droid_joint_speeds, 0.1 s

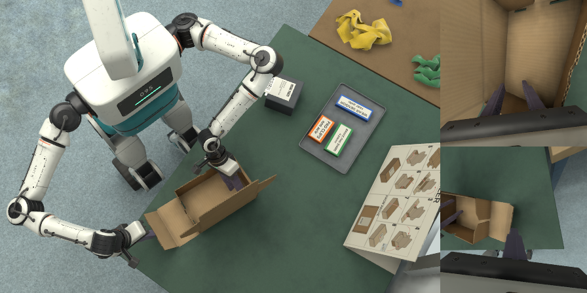R joints 58 62 -47 102 96 -91 43, 456 -267 876, 5 40 -92, -11 -91 -40, 0. L joints 107 19 -119 111 61 -65 19, 519 59 830, 55 0 -84, -83 -13 -54, 48. Torso joints 276. Base. Camera 773 -208 2346, -26 20 -94, 64 77 -1

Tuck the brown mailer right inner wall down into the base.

[-0.29, 0.07, -0.06, -0.07, 0.28, 0.56, -0.30, 1.00, -0.01, -0.01, 0.00, -0.01, -0.01, 0.00, 0.00, 0.61, 0.004, 0.000, 0.000, 0.00]
